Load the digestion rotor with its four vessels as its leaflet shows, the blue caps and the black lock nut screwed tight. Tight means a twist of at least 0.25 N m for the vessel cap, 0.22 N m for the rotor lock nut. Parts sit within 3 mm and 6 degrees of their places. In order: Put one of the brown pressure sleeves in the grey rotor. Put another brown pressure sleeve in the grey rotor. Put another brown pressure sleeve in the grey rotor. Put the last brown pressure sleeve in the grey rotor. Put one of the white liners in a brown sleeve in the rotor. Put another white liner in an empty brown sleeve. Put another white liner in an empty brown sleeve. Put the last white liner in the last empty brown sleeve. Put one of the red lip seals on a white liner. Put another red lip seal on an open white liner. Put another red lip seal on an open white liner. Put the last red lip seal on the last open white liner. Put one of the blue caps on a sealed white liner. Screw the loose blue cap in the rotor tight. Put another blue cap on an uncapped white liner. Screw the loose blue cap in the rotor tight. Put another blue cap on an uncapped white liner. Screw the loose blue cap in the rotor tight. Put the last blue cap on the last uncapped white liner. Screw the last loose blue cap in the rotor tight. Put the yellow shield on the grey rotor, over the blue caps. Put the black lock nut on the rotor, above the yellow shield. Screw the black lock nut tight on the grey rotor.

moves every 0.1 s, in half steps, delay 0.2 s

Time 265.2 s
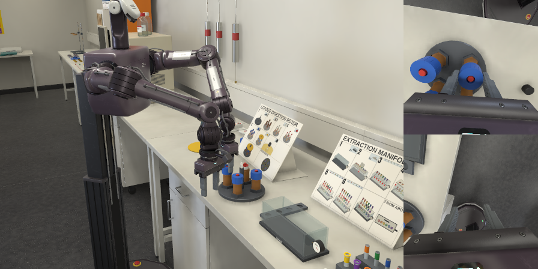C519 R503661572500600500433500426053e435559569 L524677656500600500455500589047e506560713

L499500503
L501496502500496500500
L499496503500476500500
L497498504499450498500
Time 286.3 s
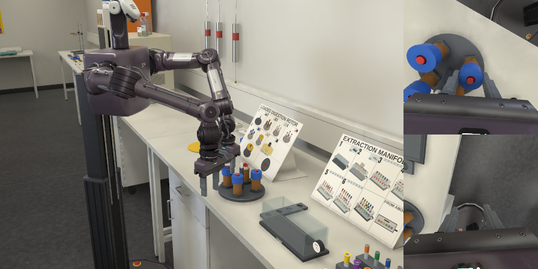C519 R503661572500600500433500426053e435559569 L524678656500600501430499572046e506564714

hold
L499498503
L499494503
L497478504
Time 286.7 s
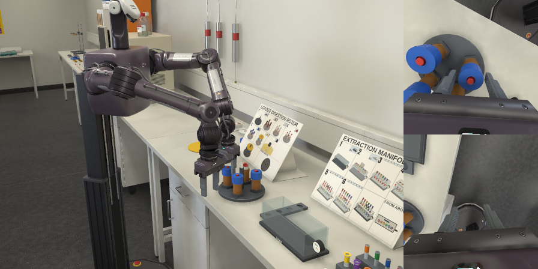C519 R503661571500600500433500426053e435559569 L524679656500600501432499573060e506564714

L496460509499498498512
L488448529499488498500e510474542
L477446552498474501500
L465458578498464501500
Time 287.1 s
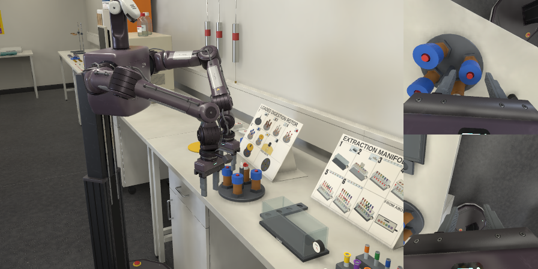C519 R503661571500600500433500426053e435559569 L523671658500600500429500570063e507559719

L458472595500460500500
L457482600501458502500
L461486600501456502500
L469488603501458502500
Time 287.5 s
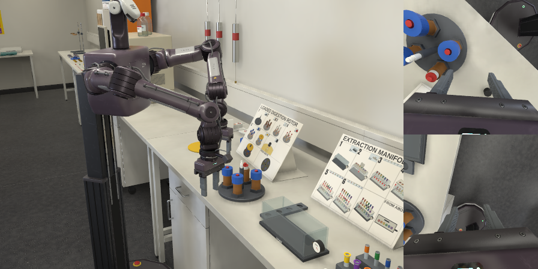C519 R503661572500600500433500426053e435559569 L515664677500600500412500547072e509555740

L481488608500458500500
L494490608500458500500
L504492610501458502500e463518604
L515494609501458502500
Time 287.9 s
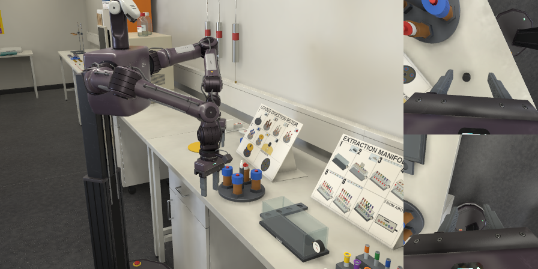C519 R503661572500600500433500426053e435559569 L511662700500600499401500516072e505555764

L521496608502458499500
L528494605502458499500
L532494603500458500500
L538494602500458500500
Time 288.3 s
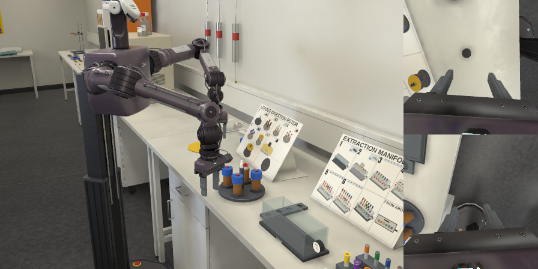C519 R503661572500600500433500426053e436559569 L516661723500600500401500483072e493559786

L539496599502458499500
L541496600503458501500
L541494600500458500500
L542494597500458500500
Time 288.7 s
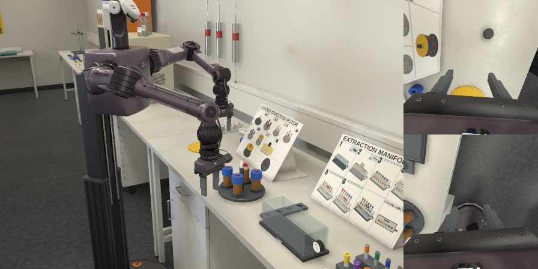C519 R503661572500600500433500426053e436559569 L525660745500600500412500453072e481563798

L544494596502458499500
L546494596502458499500
L550494594502458499500
L551494593502458499500
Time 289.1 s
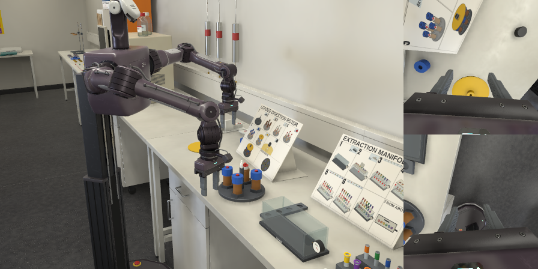C519 R503661572500600500433500426053e436559569 L535659767500600499432499427072e474566802

L554496589502458499500
L556502588500458500500
L554514585500458500500
L549538576502458499500
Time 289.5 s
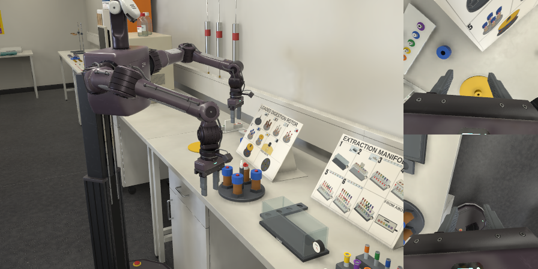C519 R503661572500600500433500426053e436559569 L548659787499600499459499409072e479566800

L541562564504458498500
L530582546502460499500
L519592529501462497500
L508584516501476497500
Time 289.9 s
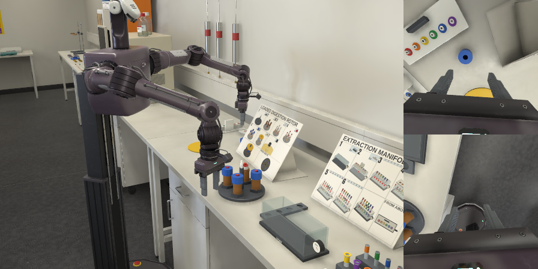C519 R504661572500600500433500426053e436559569 L557672802499600499490499401072e490571789

L501570506502490499500
L497548499
L495528498
L495510498
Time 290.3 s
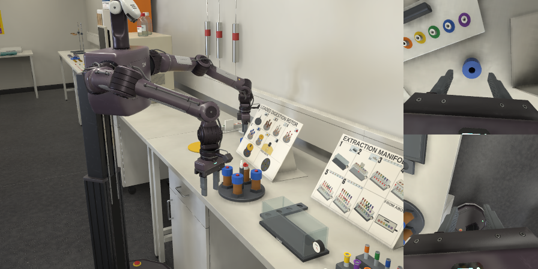C519 R503661572500600500433500426053e435559569 L559688804499600500501500400072e496582781

hold
hold
hold
hold
L494496496
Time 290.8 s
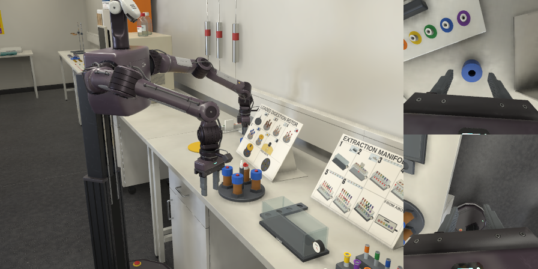C519 R503661572500600500433500426053e435559569 L559690804500600500501500400072e496583780

L493496495
L493496495
hold
hold
L496514496
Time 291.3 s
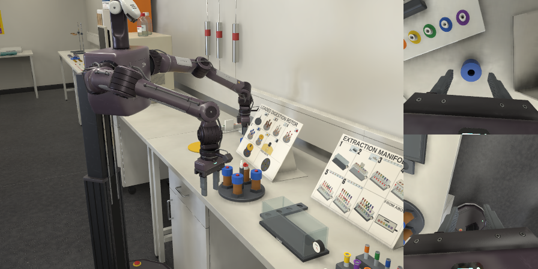C519 R503661572500600500433500426053e436559569 L559689804500600500501500400072e495582781

L496530496
L495534498
L495528498499500498500
L495514498
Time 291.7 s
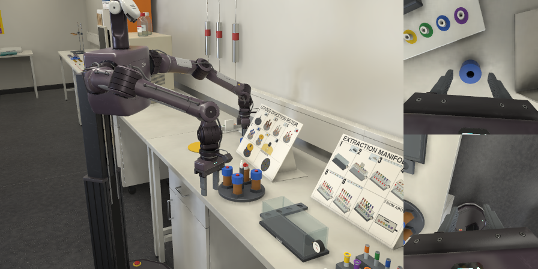C519 R503661572500600500433500426053e436559569 L559695804499600500501500400072e496587778

hold
hold
L496496497500500500460
L496496497500500500460
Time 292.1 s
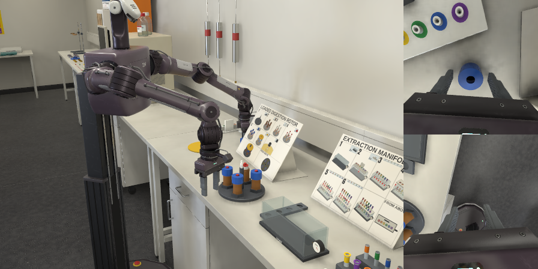C519 R503661572500600500433500426053e435559569 L559697804500600499501499400072e496589777

L496496497502500499460
L495496498502500499460
L495496498500500500460
L495496498500500500490
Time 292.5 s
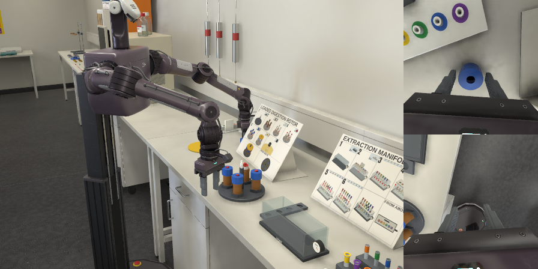C519 R504661572500600500433500426053e436559569 L559697803500600500501500400048e496589777

L492494497500500500490
L486480494500496500490
L474464488500490500500
L449458479500486500500
